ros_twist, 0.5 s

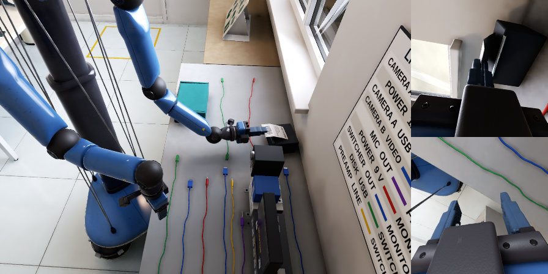R 478 0 880, -9 0 -100, 100 1 -9, 67. L 440 571 846, 52 86 0, 0 0 -100, 0. Base. Camera 905 -133 1720, -51 41 -75, 62 79 1

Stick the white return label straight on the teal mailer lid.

right_twist: {linear: {x: 0.000, y: 0.000, z: 0.000}, angular: {x: 0.00, y: 0.00, z: 0.00}}
right_gripper: {position: 0.067}
left_twist: {linear: {x: -0.003, y: -0.005, z: 0.015}, angular: {x: 0.00, y: 0.00, z: 0.00}}
left_gripper: {position: 0.000}
cmd_vel: {linear: {x: 0.000, y: 0.000}, angular: {z: 0.000}}
